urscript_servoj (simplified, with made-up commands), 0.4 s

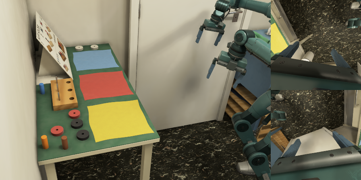R joints 88 50 -81 115 -98 91 -41, 454 -189 974, 21 2 -98, 95 25 21, 110. L joints 86 53 -78 112 -99 91 -46, 467 216 971, 21 -2 -98, -94 25 -21, 110. Torso joints 365. Base. Camera 844 1241 1583, 0 -83 -55, -100 -2 4
right: servoj([1.5411, 0.8710, -1.4144, 2.0000, -1.7176, 1.5934, -0.7069])
right: rq_move(0)
left: servoj([1.4939, 0.9224, -1.3650, 1.9566, -1.7323, 1.5903, -0.8099])
left: rq_move(0)
set_torso([0.365])
set_base([0.000, 0.000, 0.0000])

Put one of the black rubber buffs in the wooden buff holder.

right: servoj([1.5399, 0.9143, -1.4269, 2.0445, -1.7584, 1.5549, -0.4166])
left: servoj([1.4674, 0.9620, -1.3468, 2.0147, -1.7775, 1.5620, -0.5162])
set_base([0.000, 0.000, -0.0001])
